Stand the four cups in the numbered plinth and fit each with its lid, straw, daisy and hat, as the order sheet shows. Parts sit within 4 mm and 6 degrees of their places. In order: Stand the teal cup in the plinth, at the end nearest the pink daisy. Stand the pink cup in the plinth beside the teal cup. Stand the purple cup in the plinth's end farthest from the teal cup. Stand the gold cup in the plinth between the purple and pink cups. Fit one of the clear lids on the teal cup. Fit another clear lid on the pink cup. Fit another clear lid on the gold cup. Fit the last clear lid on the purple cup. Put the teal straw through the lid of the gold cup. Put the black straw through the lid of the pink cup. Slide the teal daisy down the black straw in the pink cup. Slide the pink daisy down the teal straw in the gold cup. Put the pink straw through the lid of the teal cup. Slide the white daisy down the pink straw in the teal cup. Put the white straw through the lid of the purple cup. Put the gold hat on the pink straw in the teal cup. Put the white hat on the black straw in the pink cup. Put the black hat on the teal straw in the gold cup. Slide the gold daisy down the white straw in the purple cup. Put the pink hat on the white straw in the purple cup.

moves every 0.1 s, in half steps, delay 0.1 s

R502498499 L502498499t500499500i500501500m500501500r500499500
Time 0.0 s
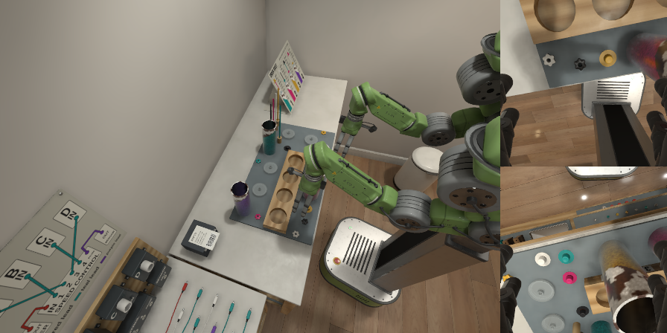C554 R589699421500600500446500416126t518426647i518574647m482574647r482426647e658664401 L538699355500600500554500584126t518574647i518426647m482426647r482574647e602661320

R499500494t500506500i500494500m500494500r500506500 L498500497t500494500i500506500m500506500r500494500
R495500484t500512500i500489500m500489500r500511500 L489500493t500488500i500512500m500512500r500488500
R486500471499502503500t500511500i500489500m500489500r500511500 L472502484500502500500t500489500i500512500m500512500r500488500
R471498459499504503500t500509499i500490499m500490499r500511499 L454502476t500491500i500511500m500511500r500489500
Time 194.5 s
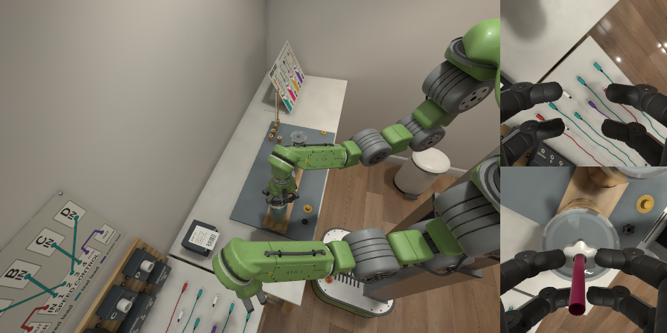C554 R512696351500600500599500516024t519478631i518518632m482510628r482490628e585649371 L483679276500600500542500409034t518525630i518475630m482475630r482525630e557640286

Rt500497500i500502500m500503500r500497500
Rt500497500i500503500m500504500r500496500
Rt500495499i500507499m500512501r500488501
Rt500498500m500512502r500488502
Rt500501500r500490502
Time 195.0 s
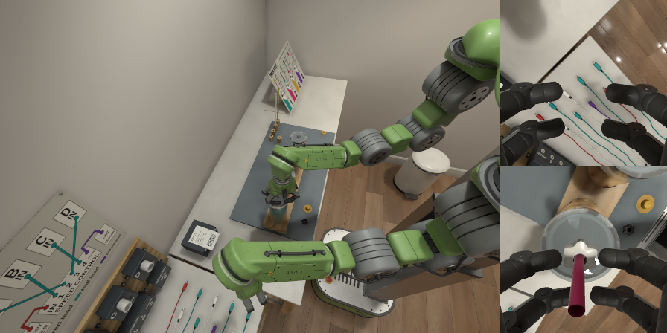C554 R512696351500600500599500516031t519474631i518521631m482515628r482486628e585649371 L483679277500600500542500409034t518525630i518475630m482475630r482525630e557640286

Rt500502500i500501500
Rm500502501
hold
Rr500499500
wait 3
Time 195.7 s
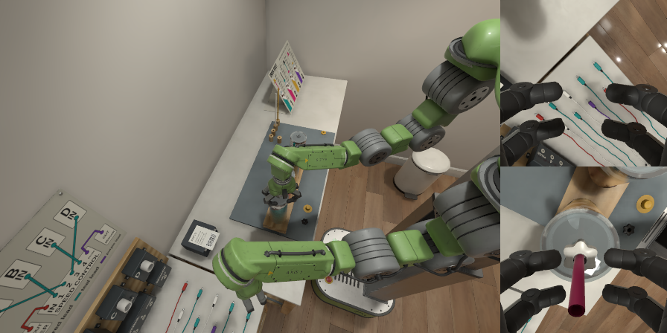C554 R512696351500600500599500516034t519475630i518525631m482524631r482475630e585649371 L483679277500600500542500409034t518525630i518475630m482475630r482525630e557640286

hold
R503496501
R504490501
R504480501
R504464501
R503442501
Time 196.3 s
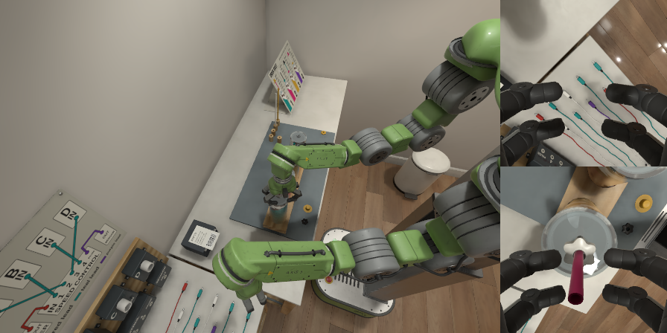C554 R512692351500600500599500516034t519475630i518525631m482524631r482475630e585647371 L483679277500600500542500409034t518525630i518475630m482475630r482525630e557640286

R503430501
R503432501
R504446511504500501500
R505460530509498503500
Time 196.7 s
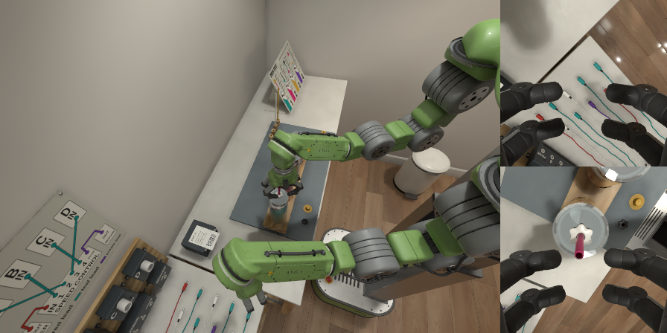C554 R512680351500600500599500516034t519475630i518525631m482524631r482475630e584640371 L483679276500600500542500409034t518525630i518475630m482475630r482525630e557640286

R508472556514496504500
R511478580516496505500
R513482599516498505500
R512486610518498505500
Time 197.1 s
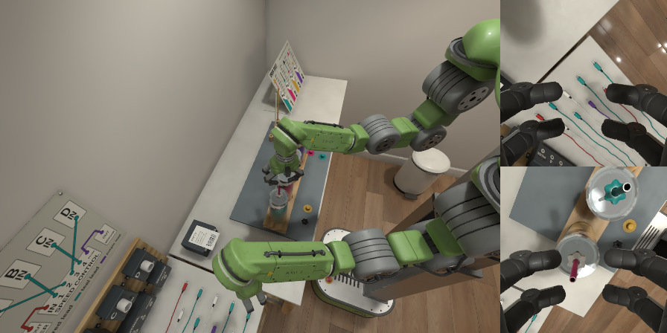C554 R513674364496599510598502519034t519475630i518525631m482524631r482475630e587636374 L483679276500600500542500409034t518525630i518475630m482475630r482525630e557640286

R511492614521498506500
R511494614521496506500
R511496614521496506500
R511498614523496505500
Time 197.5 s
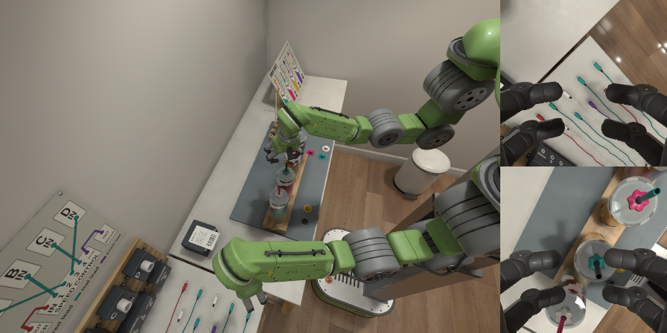C554 R515673388491597522598504521034t519475630i518525631m482524631r482475630e593636380 L483679277500600500542500409034t518525630i518475630m482475630r482525630e557640286

R511502614525496507500
R509504615528496508500
R509506615528496508500
R508508615530496507500
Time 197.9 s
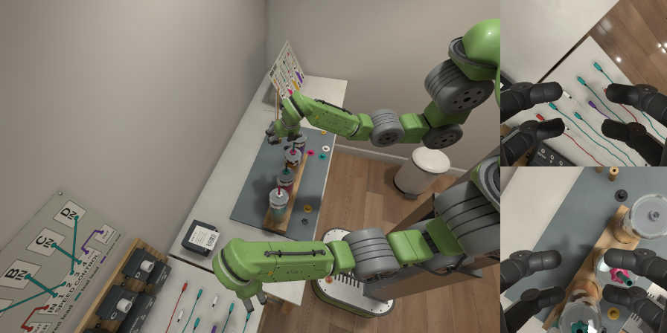C554 R517673415485590540597505525034t519475630i518525631m482524631r482475630e599643386 L483679277500600500542500409034t518525630i518475630m482475630r482525630e557640286

R507512613530496509500
R506514611530496509500
R507514613530496509500
R509512613530496507500
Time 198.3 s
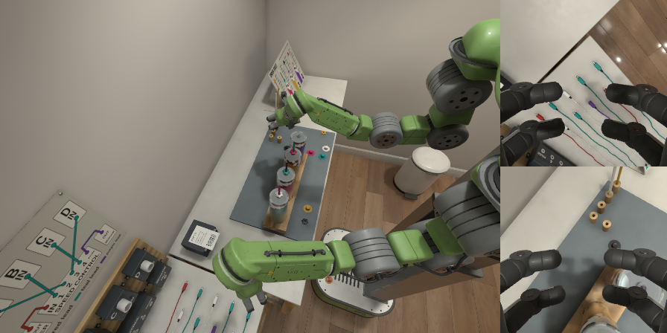C554 R517675439479579557596504529034t519475630i518525631m482524631r482475630e603650389 L483679277500600500542500409034t518525630i518475630m482475630r482525630e556640286

R509512613530498507500
R507514613528498508500
R507514613528496508500
R507512613525496507500
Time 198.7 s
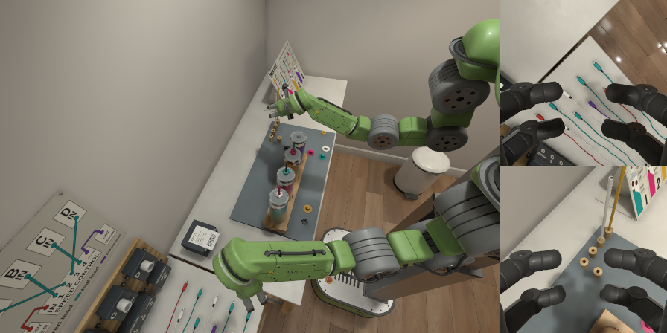C554 R518678463475566571595502531034t519475630i518525631m482524631r482475630e604656393 L483679277500600500542500409034t518525630i518475630m482475630r482525630e557640286

R505510614525496507500
R504510612523498507500
R504510604521498506500
R502508592519498507500
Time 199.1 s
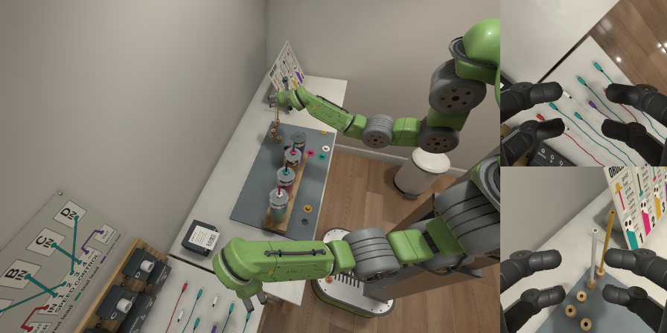C554 R519680486472554580594500533034t519475630i518525631m482524631r482475630e603659399 L483679277500600500542500409034t518525630i518475630m482475630r482525630e557640286

R501506569514498506500
R500502546509498503500
R502500525505498503500
hold
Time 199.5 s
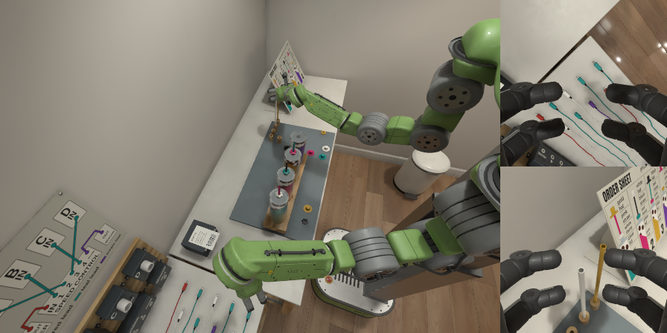C554 R519680497470548583594500534034t519475630i518525631m482524631r482475630e602660403 L483679277500600500542500409034t518525630i518475630m482475630r482525630e557640286

hold
hold
hold
hold
R500500500
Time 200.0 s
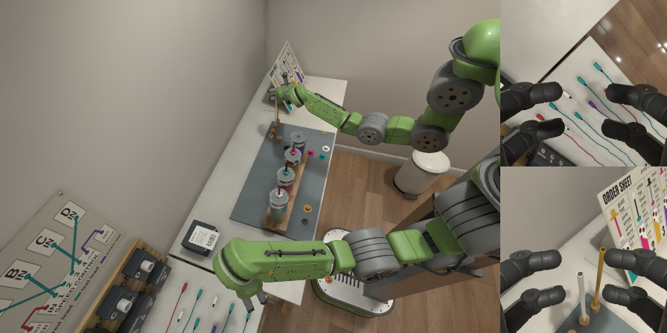C554 R519680497470547583594500534034t519475630i518525631m482524631r482475630e602661403 L483679277500600500542500409034t518525630i518475630m482475630r482525630e557640286

hold
hold
hold
R497504505t500506500i500495500m500495500r500505500
R493514511
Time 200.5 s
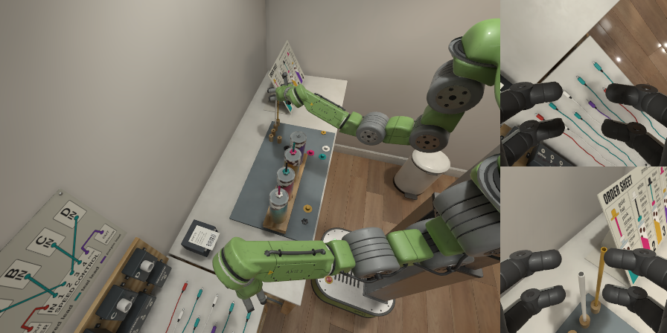C554 R518681498470547583594500534032t519476630i518524631m482524631r482476630e601661403 L483679277500600500542500409034t518525630i518475630m482475630r482525630e557640286

R493530511i500495500m500495500r500505500
R497546505t500502500i500495500m500495500r500505500
R501548502t500502500
R502542499t500502500
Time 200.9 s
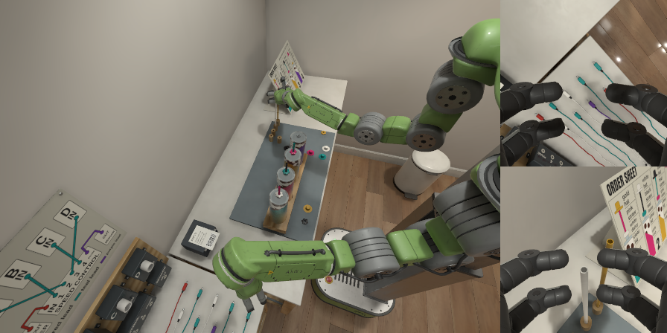C554 R517689499470547583594500534021t519481631i518518631m482518631r482482630e600662404 L483679277500600500542500409034t518525630i518475630m482475630r482525630e557640286

R504530499t500499500
R504518499t500501499i500495498m500495498r500505498
R502506499t500500499i500499500m500499500r500501500
Rt500503499i500496498m500496498r500504498
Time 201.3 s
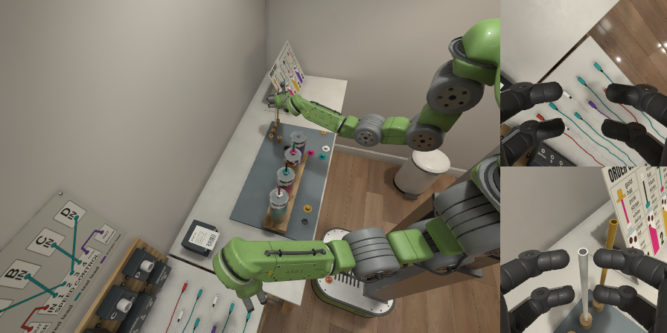C554 R517694499470547583594500534017t519482630i518515630m482515630r482485630e600664404 L483679277500600500542500409034t518525630i518475630m482475630r482525630e557640286

Rt500502501i500502501m500502501r500498501
Rt500501501
Rt500502501i500499501m500499501r500501501
Rt500505500i500496500m500496500r500504500
Rt500505500i500495500m500495500r500505500
Rt500505500i500495500m500495500r500505500
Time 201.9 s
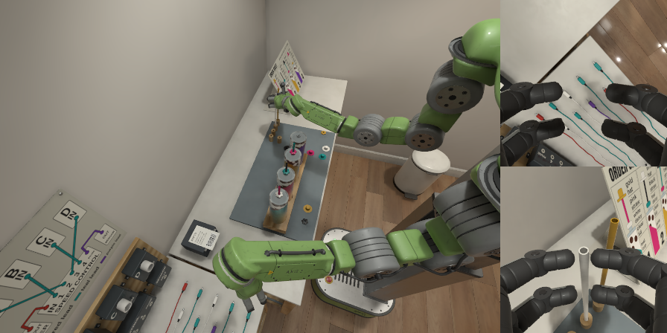C554 R517694499470547583594500534009t519488630i518512630m482512630r482488630e600664404 L483679277500600500542500409034t518525630i518475630m482475630r482525630e557640286

Rt500504500i500495500m500495500r500504500
Rt500501500i500498500m500495500r500504500
Rt500498499i500500499m500495500r500505500
Rt500498499
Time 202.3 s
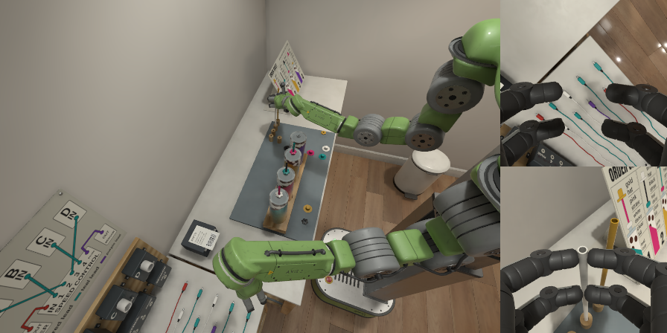C554 R517694499470547583594500534006t519489631i518511631m482507631r482492630e600664404 L483679277500600500542500409034t518525630i518475630m482475630r482525630e557640286

Rt500502499i500497499m500499499r500501499
Rt500505498i500493497m500496496r500503497
Rt500506497i500491496m500494495r500506495
Rr500506496
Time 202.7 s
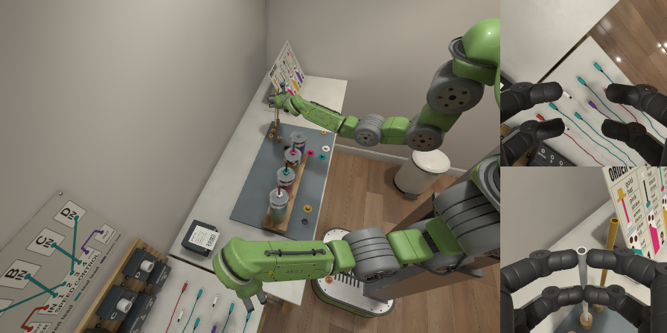C554 R517694499470547583594500534003t519490630i518509630m482506629r482493629e600664404 L483679277500600500542500409034t518525630i518475630m482475630r482525630e557640286

Rt500505498m500494497
hold
hold
R502488499
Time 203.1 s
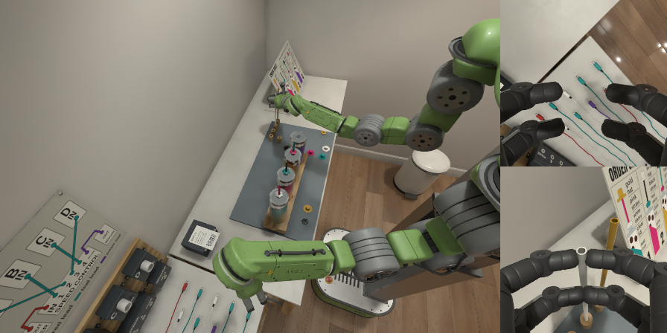C554 R517694499470547583594500534003t519490630i518509630m482505629r482493629e600664404 L483679277500600500542500409034t518525630i518475630m482475630r482525630e557640286

R502474499
R502452499
R504438499
R505440496
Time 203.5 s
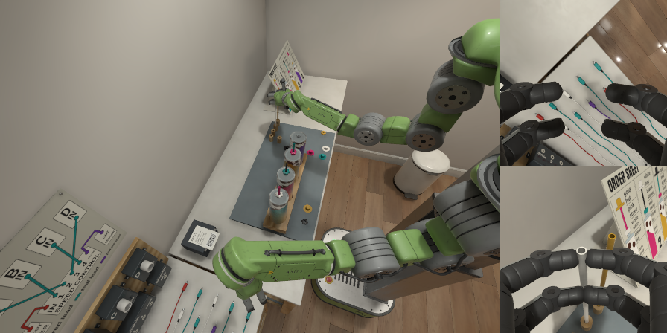C554 R517687499470547583594500534003t519490630i518509630m482505629r482493629e600662404 L483679277500600500542500409034t518525630i518475630m482475630r482525630e557640286

R507448489
R515446474
R522440457
R529430438
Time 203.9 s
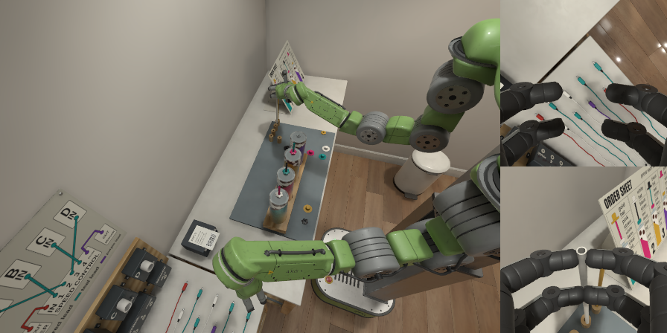C554 R519676496469547583594500535003t519490630i518509630m482505629r482493629e601660403 L483679277500600500542500409034t518525630i518475630m482475630r482525630e557640286

R533424426
R535422419
R532424416
R528426416
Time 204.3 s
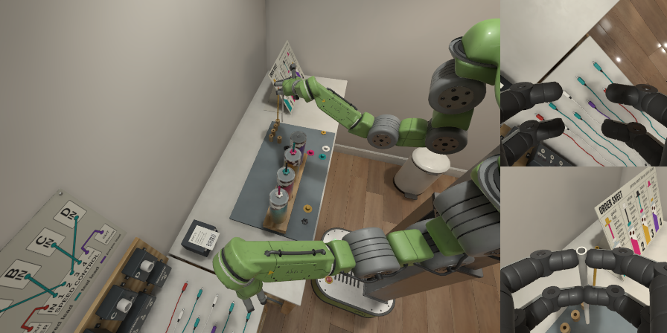C554 R526658478469547583594500535003t519490631i518509630m482505629r482493629e610657394 L483679277500600500543500409034t518525630i518475630m482475630r482525630e557640286

R526426416e509492476
R528424416
R528426416499502498500
R531430412
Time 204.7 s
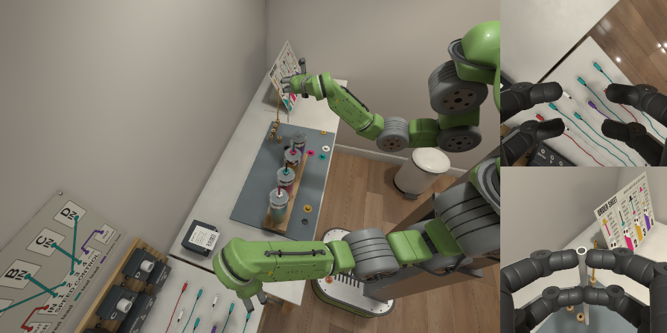C554 R530645462469546583594500535003t519490631i518509630m482505629r482493629e612656390 L483679277500600500542500409034t518525630i518475630m482475630r482525630e556640286

R531440408
R529460413
R526480422
R518494444
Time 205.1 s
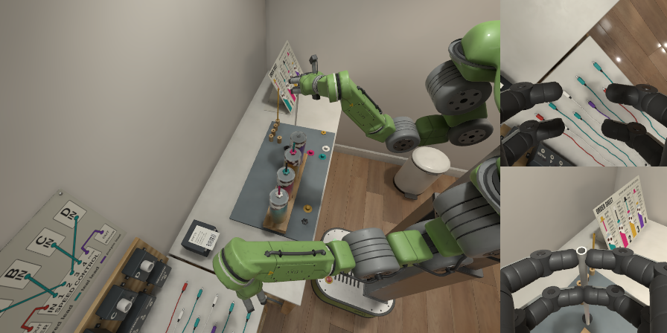C554 R537634442469547583594500535003t519490631i518509630m482505629r482493629e616652385 L483679276500600500542500409034t518525630i518475630m482475630r482525630e556640286

R510502467
R504504486
hold
hold
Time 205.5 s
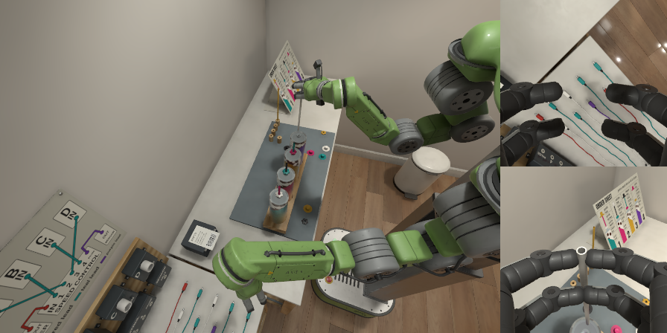C554 R537634437470547583594500534003t519490631i518509630m482505629r482493629e617652384 L483679277500600500542500409034t518525630i518475630m482475630r482525630e556640286

R504500501
R506500498e508492499
R505502490e506496498
R504502480
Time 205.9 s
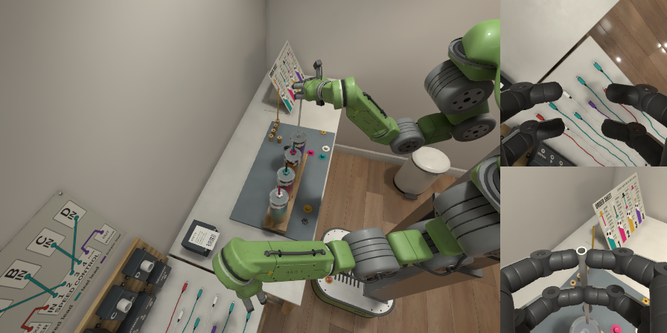C554 R538634437470547583594500534003t519490631i518509630m482505629r482493629e618652384 L483679277500600500543500410034t518525630i518475630m482475630r482525630e556640286

R503506478
R503506482
R503506489
R503506495
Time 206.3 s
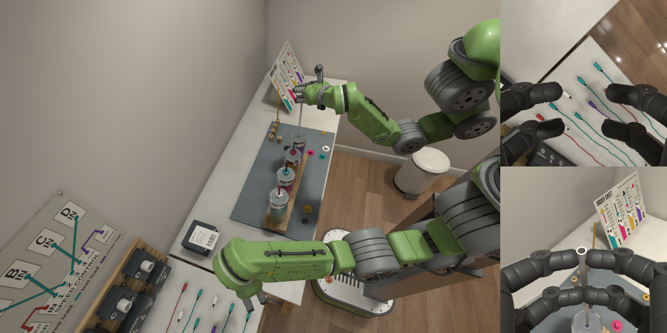C554 R538636433470547583594499534003t519490631i518509630m482505629r482493629e619652383 L483679277500600500543500409034t518525630i518475630m482475630r482525630e556640286

R504506499
hold
R503506501
R503508501
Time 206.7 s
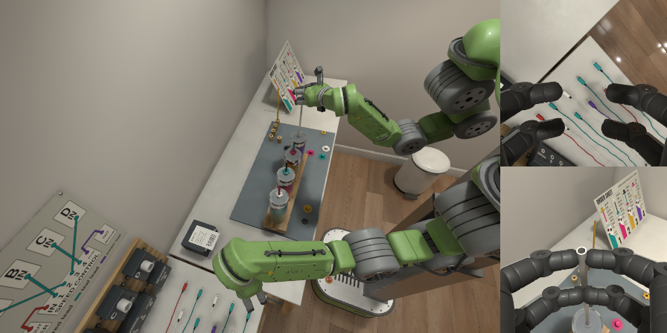C554 R538637432470547583594500534003t519490631i518509630m482505629r482493629e619652383 L483679277500600500542500409034t518525630i518475630m482475630r482525630e556640286

hold
hold
hold
Rt500505496i500494497
hold
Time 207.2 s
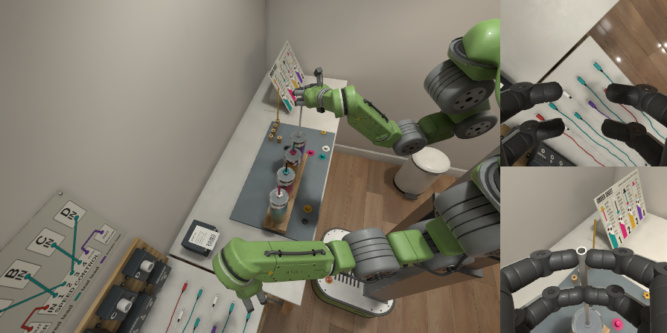C554 R538638433470547583594500534003t519490631i518509630m482505629r482493629e619653383 L483679277500600500542500409034t518525630i518475630m482475630r482525630e556640286

hold
hold
R507510502501500502500
R509526501e511524501 Le498498501
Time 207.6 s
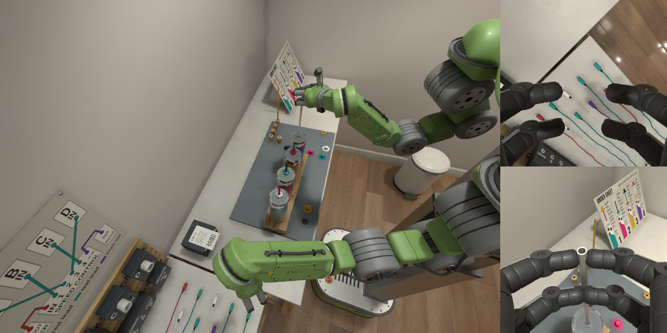C554 R538638433470547583594500534003t519490630i518509630m482505629r482493629e619653383 L483679277500600500542500409034t518525630i518475630m482475630r482525630e556640286

R509550503499500503500
R509570503499500503500
R509590501499500504500
R506606500
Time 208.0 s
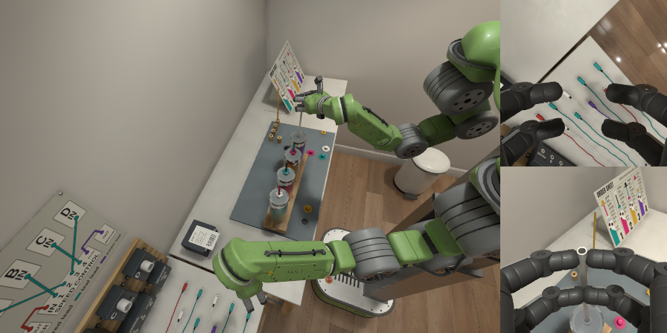C554 R539647433469547583594501534003t519490630i518509630m482505629r482493629e624659383 L483679277500600500542500409034t518525630i518475630m482475630r482525630e556639286

R504610501
R503610501
R503602501
R504588501
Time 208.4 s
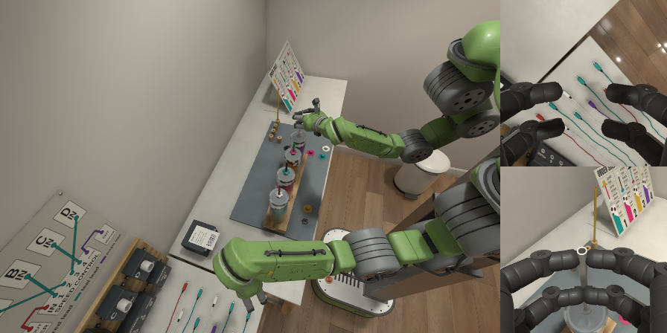C554 R539670433469546583594502534003t519490630i518509630m482505629r482493629e632667384 L483679277500600500542500409034t518525630i518475630m482475630r482525630e556640286

R504568499
R502550499
R502530499
R503518501
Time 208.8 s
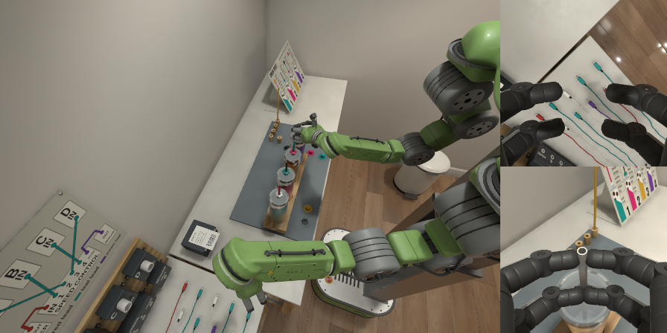C554 R539685433469546583594502534003t519490630i518509630m482505629r482493629e635670384 L483679277500600500542500409034t518525630i518475630m482475630r482525630e556640286

hold
hold
hold
Rt500502499i500496499m500497499r500503499
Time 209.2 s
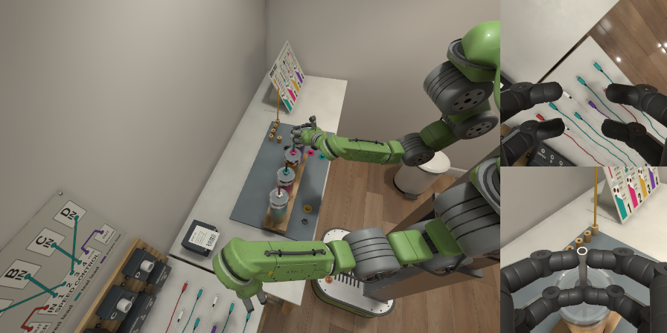C554 R539688433469546583594502534003t519490630i518509630m482505629r482493629e635671384 L483679277500600500542500409034t518525630i518475630m482475630r482525630e556640286

Rt500500501i500499500m500499500r500501500
R504500499t500499500i500501500m500501500r500499500
Rt500499499i500502499m500502499r500498499
R503500501t500498499i500502499m500502499r500498499
